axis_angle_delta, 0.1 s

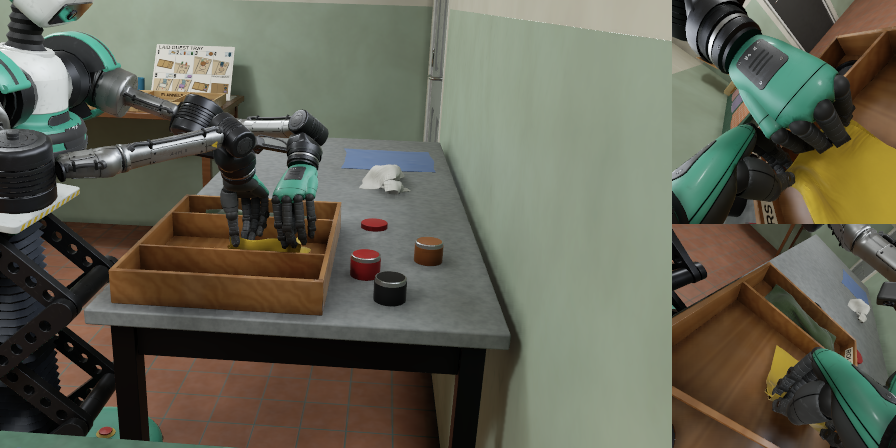R 481 -129 904, 1 -11 -99, 0 99 -11, 0, tips 14 37 126, 22 51 126, 2 50 126, -12 47 122, -27 49 109. L 579 -131 906, 8 -15 -99, 19 97 -13, 0, tips 15 -40 124, 21 -54 126, 5 -54 126, -12 -47 122, -28 -49 109. Base. Camera 732 -1287 1325, -6 95 -32, 100 7 3

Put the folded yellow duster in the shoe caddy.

right position: 0.0 -0.4 -0.5; rotation: -0.96 -0.27 0.00 1.2; thumb: 0.6 3.8 -1.9; index: -0.3 -1.8 -0.9; middle: 0.3 -1.1 -0.6; ring: 0.0 0.0 0.0; little: 0.0 0.1 0.0
left position: 0.0 -0.3 -0.4; rotation: -0.77 0.46 0.44 1.5; thumb: 0.4 -3.3 -1.7; index: -0.2 1.9 -0.9; middle: 0.0 1.1 -0.5; ring: 0.0 0.0 0.0; little: 0.0 0.0 0.0
base: 0.0 0.0 0.0
